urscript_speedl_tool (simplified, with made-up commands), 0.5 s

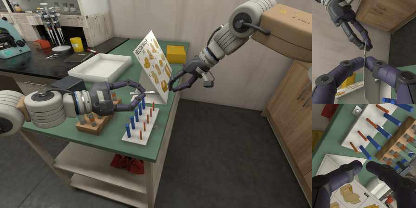R 67 288 460, -59 79 17, -78 -50 -37, 4, tips 0 -10 146, 0 10 146. L -46 246 367, 84 16 52, 9 90 -43, 0, tips 0 8 146, 0 -6 147. Base. Head -3 38. Camera 462, 0 62 78, 100 0 0

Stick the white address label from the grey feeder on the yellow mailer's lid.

right: speedl(in_tool([0.000, -0.001, -0.001, 0.00, 0.00, 0.00]), a=5)
right: rq_move(246)
right: set_thumb([0.000, 0.000, 0.000])
right: set_index([0.000, 0.000, 0.000])
left: speedl(in_tool([0.001, 0.000, 0.001, 0.00, 0.00, 0.00]), a=5)
left: rq_move(255)
left: set_thumb([0.000, 0.000, 0.000])
left: set_index([0.000, 0.000, 0.000])
set_base([-0.019, -0.276, 0.397])
set_head([0.00, 0.00])
